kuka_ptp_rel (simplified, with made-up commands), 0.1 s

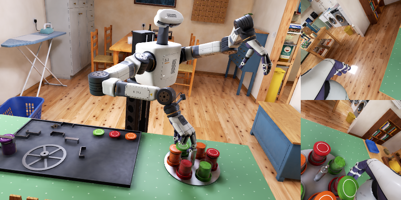R joints 65 80 -63 103 72 -59 26, 552 -441 134, 0 0 -100, 100 0 0, 51, tips 15 14 124, 24 79 125, 6 80 125, -10 43 56, -22 42 51. L joints 110 6 -71 65 68 -98 54, 629 -19 415, 0 0 -100, -100 0 0, 96, tips 15 12 123, 21 -106 124, 4 -106 125, -13 -107 122, -28 -104 102. Torso joints 615. Base. Camera 920 -1146 684, -57 71 -42, 75 65 9

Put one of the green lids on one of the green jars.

R: PTP_REL {A1 0.14, A2 -4.32, A3 1.06, A4 -3.29, A5 -2.53, A6 -2.03, A7 2.05}
R: GRIP(35.8)
L: PTP_REL {A1 -0.08, A2 0.07, A3 -0.03, A4 0.25, A5 -0.03, A6 0.00, A7 0.16}
SET_torso({t1 1.1})
